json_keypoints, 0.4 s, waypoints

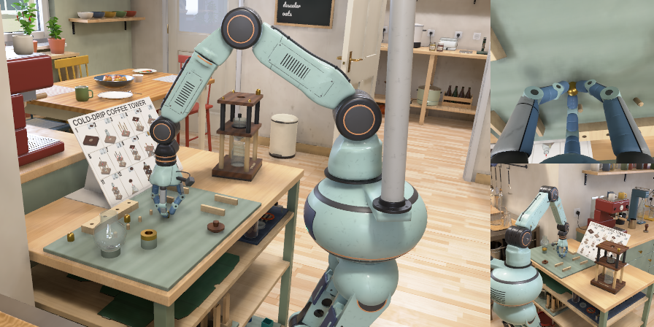R 502 -30 33, -1 0 -100, 88 47 -1, 14, tips 0 -14 147, 13 8 147, -13 8 147. Base. Camera 262 1290 657, 1 -94 -33, -100 -3 4
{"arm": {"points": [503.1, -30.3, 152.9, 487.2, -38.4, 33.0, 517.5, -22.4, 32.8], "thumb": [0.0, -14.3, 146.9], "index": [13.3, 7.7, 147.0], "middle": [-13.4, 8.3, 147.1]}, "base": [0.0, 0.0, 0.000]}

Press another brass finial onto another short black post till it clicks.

{"arm": {"points": [502.5, -31.1, 167.8, 489.3, -37.7, 47.9, 514.1, -24.7, 47.7], "thumb": [0.0, 5.6, 135.1], "index": [-12.7, -7.3, 128.0], "middle": [13.6, -7.3, 127.0]}, "base": [-0.2, -0.3, 0.000]}
